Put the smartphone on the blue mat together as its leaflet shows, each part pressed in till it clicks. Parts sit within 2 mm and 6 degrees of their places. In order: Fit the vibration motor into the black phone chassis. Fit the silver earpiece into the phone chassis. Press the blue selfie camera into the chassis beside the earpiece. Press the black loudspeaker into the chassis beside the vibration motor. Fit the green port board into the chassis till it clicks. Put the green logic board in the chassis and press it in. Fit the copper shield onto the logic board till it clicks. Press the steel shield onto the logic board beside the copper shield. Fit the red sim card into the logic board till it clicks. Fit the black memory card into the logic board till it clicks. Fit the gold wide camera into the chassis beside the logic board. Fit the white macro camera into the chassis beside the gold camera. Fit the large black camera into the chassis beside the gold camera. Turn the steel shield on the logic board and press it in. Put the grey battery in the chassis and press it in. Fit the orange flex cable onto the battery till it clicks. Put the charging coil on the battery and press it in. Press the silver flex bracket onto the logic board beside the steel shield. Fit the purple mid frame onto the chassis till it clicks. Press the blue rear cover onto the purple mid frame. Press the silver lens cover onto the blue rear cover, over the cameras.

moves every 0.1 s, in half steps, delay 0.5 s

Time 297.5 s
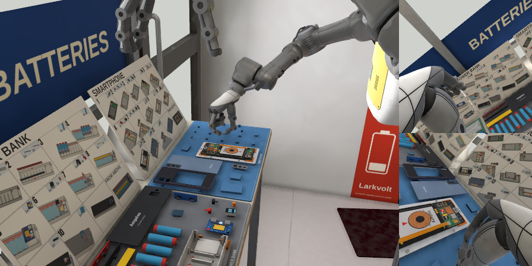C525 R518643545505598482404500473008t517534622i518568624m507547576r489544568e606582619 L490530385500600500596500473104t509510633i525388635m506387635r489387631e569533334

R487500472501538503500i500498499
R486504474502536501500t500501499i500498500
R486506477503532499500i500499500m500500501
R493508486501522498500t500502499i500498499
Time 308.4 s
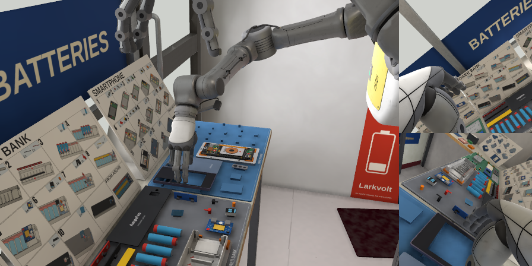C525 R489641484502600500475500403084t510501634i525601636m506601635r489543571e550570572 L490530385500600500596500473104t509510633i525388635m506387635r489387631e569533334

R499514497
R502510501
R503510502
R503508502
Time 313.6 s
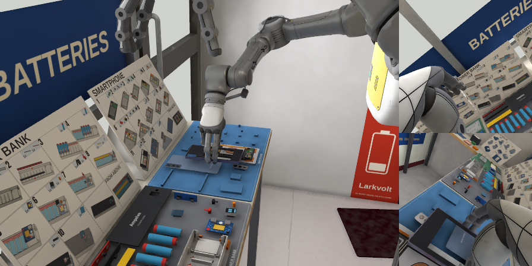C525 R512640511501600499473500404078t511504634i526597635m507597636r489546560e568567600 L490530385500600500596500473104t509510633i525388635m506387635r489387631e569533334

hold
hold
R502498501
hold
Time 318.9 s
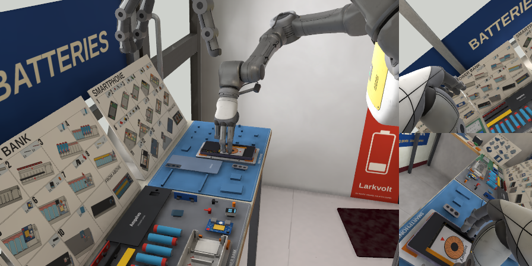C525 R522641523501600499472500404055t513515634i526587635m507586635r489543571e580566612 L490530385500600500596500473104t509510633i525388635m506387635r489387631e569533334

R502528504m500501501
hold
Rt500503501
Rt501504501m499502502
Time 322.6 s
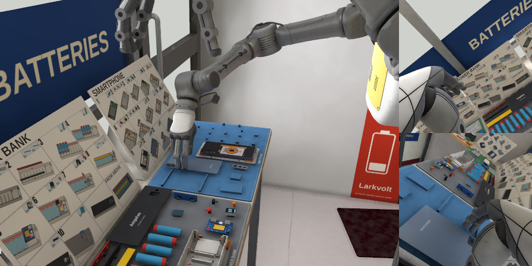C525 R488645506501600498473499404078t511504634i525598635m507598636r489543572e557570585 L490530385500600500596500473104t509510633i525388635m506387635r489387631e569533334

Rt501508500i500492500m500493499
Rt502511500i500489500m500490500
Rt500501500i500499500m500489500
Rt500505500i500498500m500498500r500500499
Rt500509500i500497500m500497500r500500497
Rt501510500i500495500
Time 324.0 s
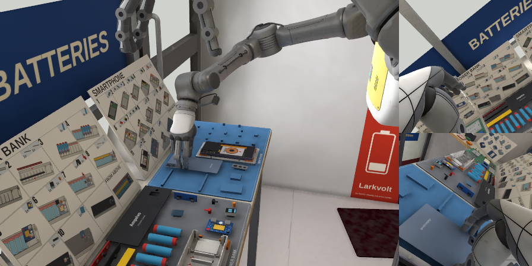C525 R488645506501600498473499404059t513514634i526588635m507591635r489543568e557571585 L490530385500600500596500473104t509510633i525388635m506387635r489387631e569533334

R503490499t500505500r500501499
R504488500
R504486500
R503486502e493490496
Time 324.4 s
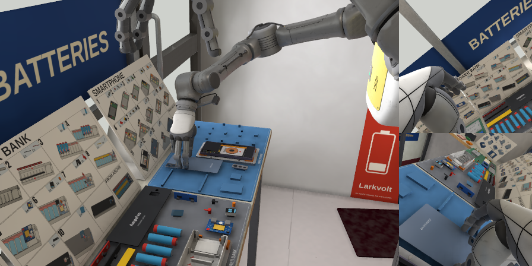C525 R488645506501600498473499404059t513514634i526588635m507590635r489544564e557571585 L490530385500600500596500473104t509510633i525388635m506387635r489387631e569533334

R502486501e495486497
R502488501
hold
hold
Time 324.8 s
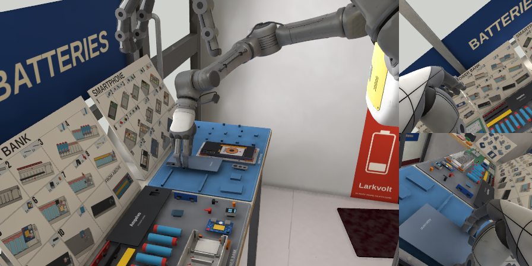C525 R488643506501600498473499404059t513514634i526588635m507591636r489545562e557570586 L490530385500600500596500473104t509510633i525388635m506387635r489387631e569533334

hold
R512488508
R524482515
R540484526
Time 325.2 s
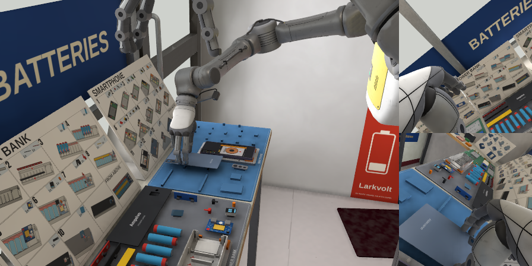C525 R488641506501600498473499404059t513514634i526588635m507591636r489545562e557567586 L490530385500600500596500473104t509510633i525388635m506387635r489387631e569533334

R557492537
R574494548
R582498553
R579500551499502497500
R569502544
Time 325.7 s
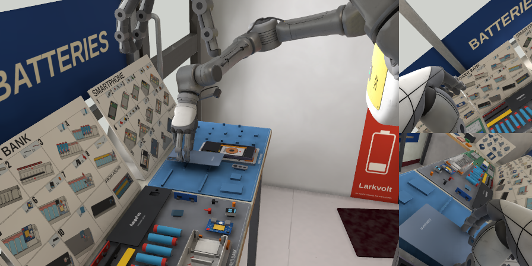C525 R490639508501600499473499404059t513514634i526588635m507591636r489545562e558566589 L490530385500600500596500473104t509510633i525388635m506387635r489387631e569533334

R552504534
R535508523e524492522
R518506512e507496507
hold
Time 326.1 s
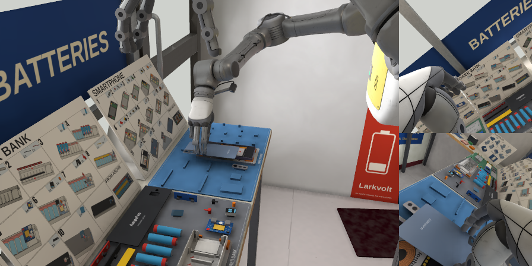C525 R506638518501600498473499404059t513514634i526588635m507591636r489545562e571564605 L490530385500600500596500473104t509510633i525388635m506387635r489387631e569533334

hold
hold
R503500502500498500500
R502504501500496500500
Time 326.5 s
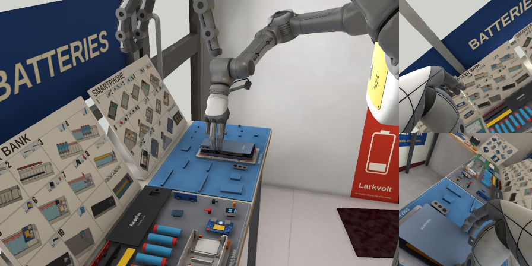C525 R515639524501600498472499404059t513514634i526588635m507591636r489545562e577563610 L490530385500600500596500473104t509510633i525388635m506387635r489387631e569533334

R503506499
R503506499
R502506501
R503506502
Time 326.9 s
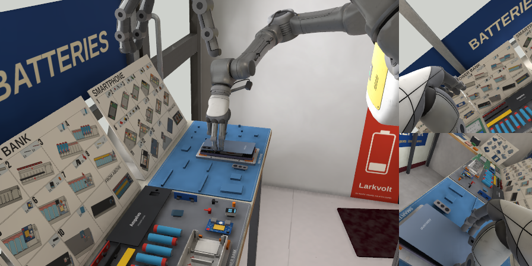C525 R515639524502600498472499404059t513514634i526588635m507591636r489545562e578563610 L490530385500600500596500473104t509510633i525388635m506387635r489387631e569533334

R503504502501500503500
hold
R503500499
Rt500505500r500501500
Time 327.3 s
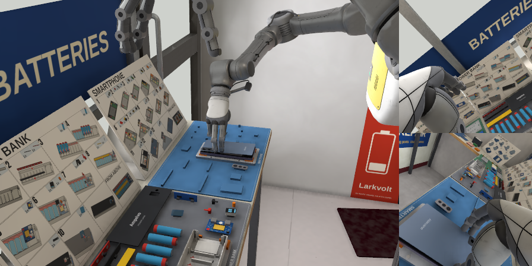C525 R516641524502600498474499403059t513514634i526588635m507591636r489545562e577564610 L490530385500600500596500473104t509510633i525388635m506387635r489387631e569533334

Rt500503500i500499500m500498500r500500502
Rt499498500i500502500m500501500r500499506
Rt499495500i500504500m500502500
Ri500505500r500499506
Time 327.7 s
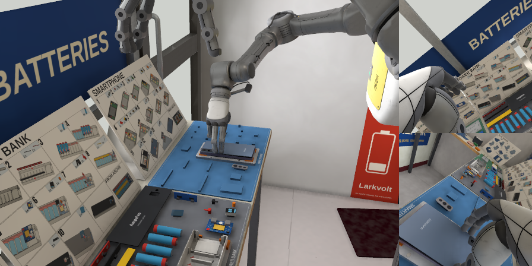C525 R515642524501600499474499403059t513514634i526588635m507591636r489545562e577565610 L490530385500600500596500473104t509510633i525388635m506387635r489387631e569533334

Ri500503500m500503500r500499504
Rm500501500
hold
hold
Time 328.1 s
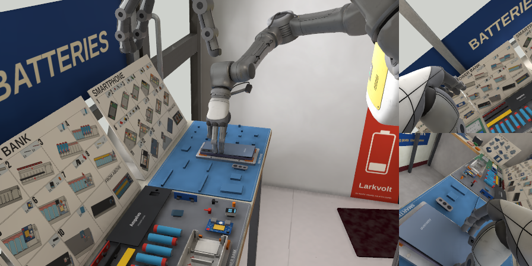C525 R515642524501600499474499403059t513514634i526588635m507590636r489545564e577565610 L490530385500600500596500473104t509510633i525388635m506387635r489387631e569533334

R503496502
R503494502
R502490501
R504488500
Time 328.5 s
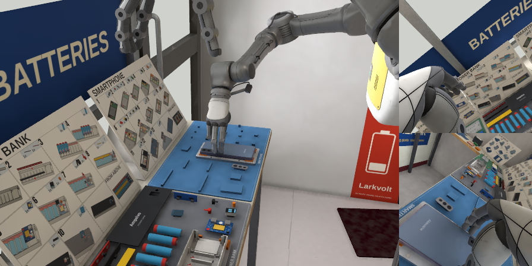C525 R515642524501600499474499403067t512510634i526593635m507593636r489543571e577565610 L490530385500600500596500473104t509510633i525388635m506387635r489387631e569533334

R511488498
R518492497
R521494497
R518496497
hold
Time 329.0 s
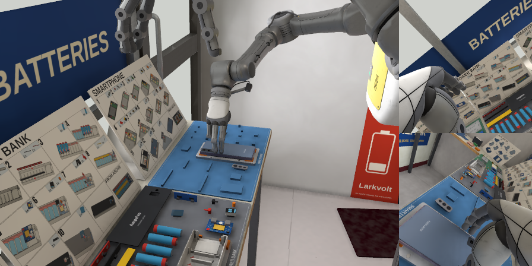C525 R515641524501600499474499403067t512509634i526593635m507593636r489543571e577564610 L490530385500600500596500473104t509510633i525388635m506387635r489387631e569533334

hold
R504498500
R504498500
Rt500501500i500498500m500498500
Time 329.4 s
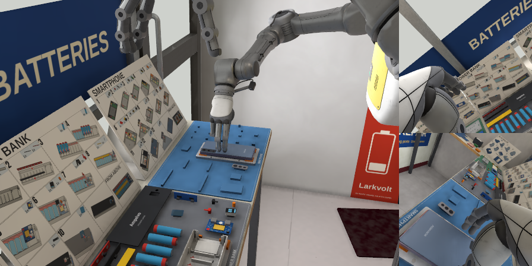C525 R519639523501600499474499403067t512509634i526593635m507593636r489543571e579564611 L490530385500600500596500473104t509510633i525388635m506387635r489387631e569533334

R504500500t501504500i500495500m500495500
R506500502t501508500i500491500m500491500
R507500500t502510500i500490500m500489500
R507500500t502511500i500489500m500489500
R510502499t502510500i500489500m500489500
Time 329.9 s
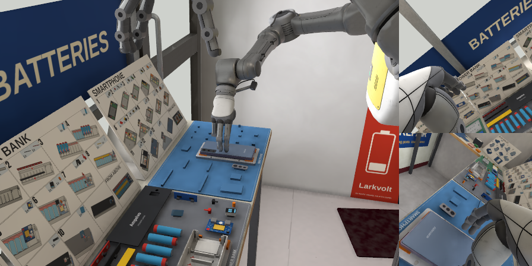C525 R519639523501600499474499403067t512509634i526593635m507593636r489543571e579564611 L490530385500600500596500473104t509510633i525388635m506387635r489387631e569533334

R510502499499500497500t501508500i500495500m500495500
R509502501t500503500i500496500m500496500
R506502502t500499500i500499500
R504502500t500503499i500496499m500496499r500500499
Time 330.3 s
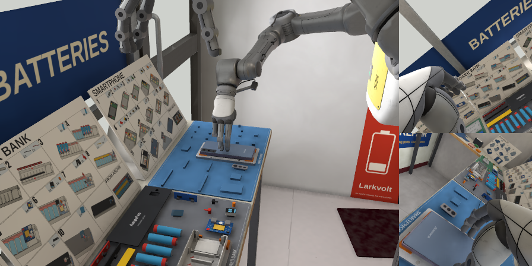C525 R520639523501600499474499403052t513516634i526584635m507584636r489543571e580564612 L490530385500600500596500473104t509510633i525388635m506387635r489387631e569533334

Rt500501500i500499500m500499500r500500501
R502502501t500503500i500499500m500499500r499500500
Rt500500501i500501500m500502500r500500501
R503502502i500501500m500501500
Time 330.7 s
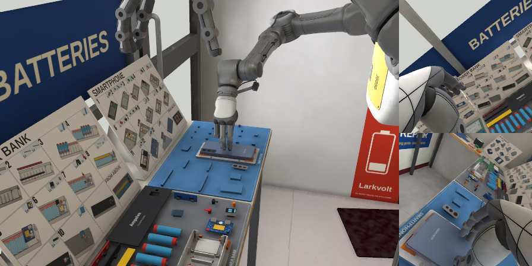C525 R521640523502600499474499403033t515526634i526575635m507575636r489543571e580564612 L490530385500600500596500473104t509510633i525388635m506387635r489387631e569533334

R504502500
R503506499
R502508501
R502512501t500501499
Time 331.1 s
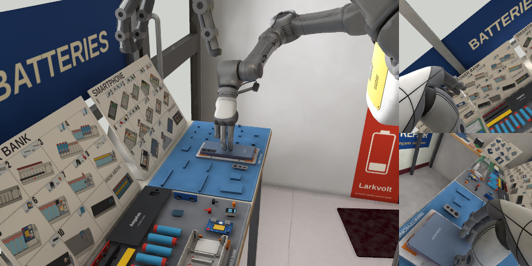C525 R522641523502600499474499403029t515528634i526573635m507573635r489543571e580565612 L490530385500600500596500473104t509510633i525388635m506387635r489387631e569533334

R503518502
R503522502
R502526504 L501498503
R502530504t500504500i500499500r500500499
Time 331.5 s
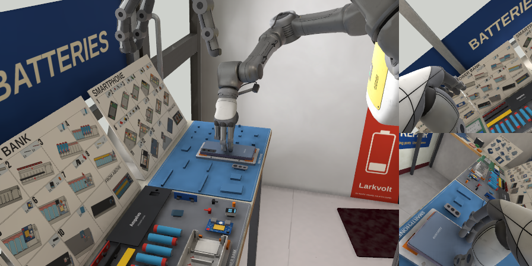C525 R522642523502600499474499403030t515527635i526574635m507574635r489543572e580565612 L490530385500600500596500473104t509510633i525388635m506387635r489387631e569533334

R502534504t501508499i499498500m500498500r500500497
Rt501508499
Rt501508499r500500497
Rt501508499r500500497
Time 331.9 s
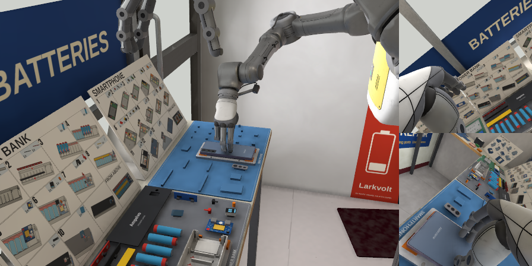C525 R522642523502600499474499403031t515526634i526573635m507573635r489543572e580566611 L490530385500600500596500473104t509510633i525388635m506387635r489387631e569533334

hold
Rt501508499m500499500r500500497
R503530507t500506500i500499500m500501500r500501500
R503524507t500502500i500502500m500503500r500500503
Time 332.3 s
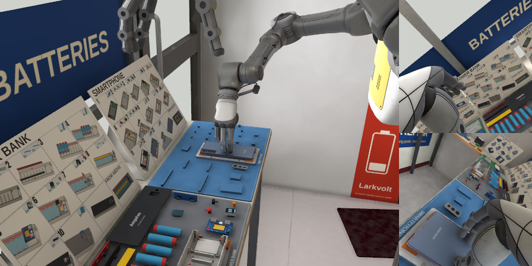C525 R522642522502600499474500403031t514526634i526573635m507572635r489543569e579566611 L491530385500600500596500473104t509510633i525388635m506387635r489387631e569533334

R503518507t500500501i500504501m500504501r500500506
R502512504t500499501m500504501
R502504504t500498501m500504501
R503494502499502502500i500504500m500504501
R504486498497512501500t499496500m500504501e506494506
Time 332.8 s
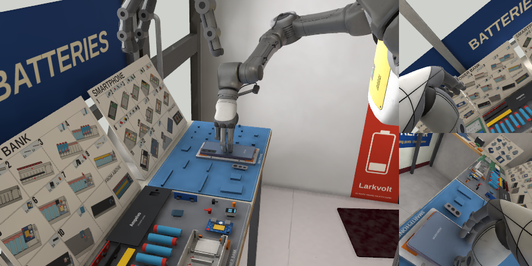C525 R522642522502600499474500403031t514525634i525573635m507572634r489544565e579566611 L490530385500600500596500473104t509510633i525388635m506387635r489387631e569533334

R508482491498522499500t500498500i500501500m500501500e510502506
R509484489498528499500m500499500
R510488488498532499500t500501500i500499500
R509494489498534499500
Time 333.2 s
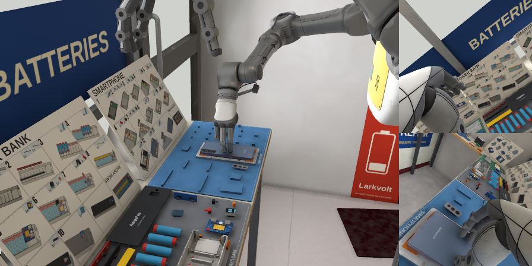C525 R522642523503600499474500403032t515527634i525575635m507575635r489544571e579566611 L490530385500600500596500473104t509510633i525388635m506387635r489387631e569533334

R508494488498534499500
R508496488498532499500
R509494487498532499500
R509494487497534498500
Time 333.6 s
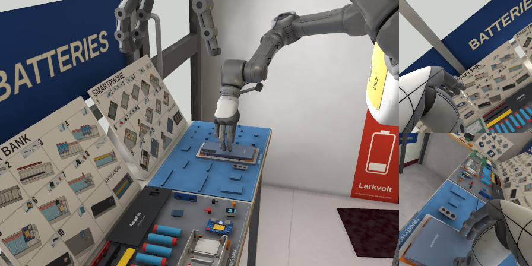C525 R522639521503600498461500408038t514524634i526578636m507578635r489544571e582567613 L490530385500600500596500473104t509510633i525388635m506387635r489387631e569533334

R508494488498532499500
R504498493500520500500
hold
hold
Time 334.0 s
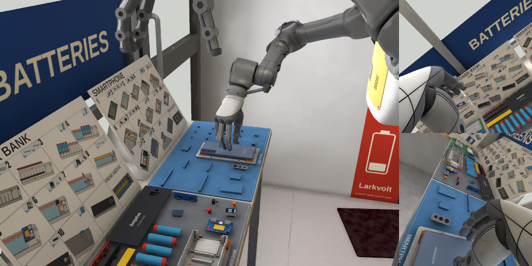C525 R524638519504600496440500420036t514525634i526577635m507577635r489544571e586575613 L490530385500600500596500473104t509510633i525388635m506387635r489387631e569533334

hold
hold
Rt499496501i499505502m500496498
Rt498486502i497517503m499482486
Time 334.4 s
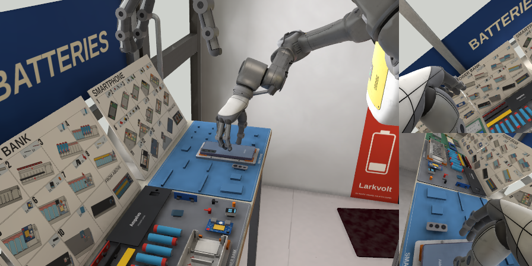C525 R525637516504600494424500435036t514525634i526577635m507577635r489544571e589583610 L490530385500600500596500473104t509510633i525388635m506387635r489387631e569533334

Rt496474501i496525501m499472466
Rt496471498i495528497m500475456
Rt497479497i494519496m501489465
Ri495510497m501498479
Rm500500491
Rm500500495
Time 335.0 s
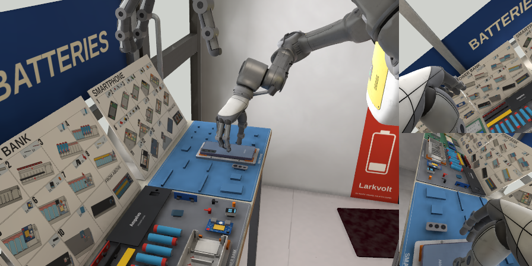C525 R524637516504600494424500435041t513520635i525583637m506571632r489544571e589583610 L490530385500600500596500473104t509510633i525388635m506387635r489387631e569533334

Rt500499500
hold
R504498500498502499500t500503500i499493501
R505500496498514499500t501507501i499490502
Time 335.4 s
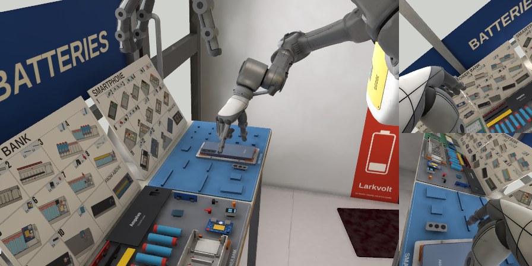C525 R524637516504600494424500435072t509491633i518611634m506547585r489544571e589583610 L490530385500600500596500473104t509510633i525388635m506387635r489387631e569533334

R507502493497526501500t502510501i500488501
R508504488497532501500t501509500i500489500
R509506487498534499500t501506500i500489497
R509506487498534499500i500490494
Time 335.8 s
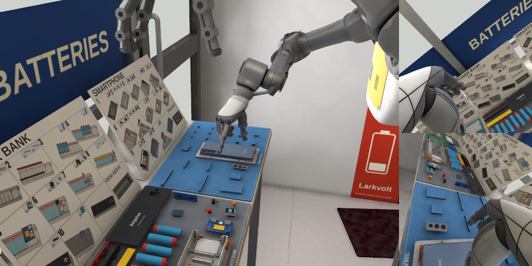C525 R524637516504600494424500435074t509490633i517612634m506547581r489544571e589583610 L490530385500600500596500473104t509510633i525388635m506387635r489387631e569533334

R509504487498534499500t500502498i500490490e504544472
R510504488497534501500t501505500i500496495e502540471
R510506488497534501500t502509496i500496495
R508506488497532501500t502510493
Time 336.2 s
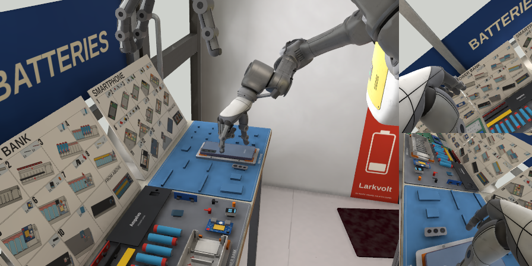C525 R525638514504600491413499450055t510501636i516596635m506547581r489544571e591590608 L490530385500600500596500473104t509510633i525388635m506387635r489387631e569533334

R509506487498532499500t503511490i500498497
R509504487498534499500t501506497i500498499m500500499
R509504487497534501500t500504502i501495499m500500497r500500497
R510506488497534501500t500499500i500501500m501500500r500499500
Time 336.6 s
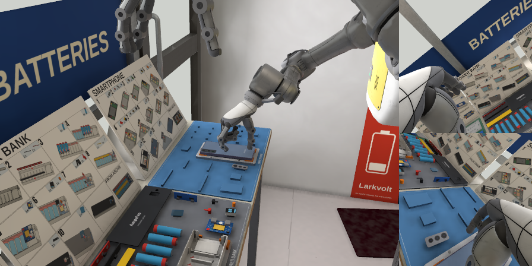C525 R527639511502599488404499473045t511505634i516586627m506547581r489544571e593600602 L490530385500600500596500473104t509510633i525388635m506387635r489387631e569533334

R510508488499534502500t500500498i500501500m500500501r500500501
R510508488499532502500t500500496
R509506487499532502500i500501500e497530453
R509508487497532501500t501501498e497528453
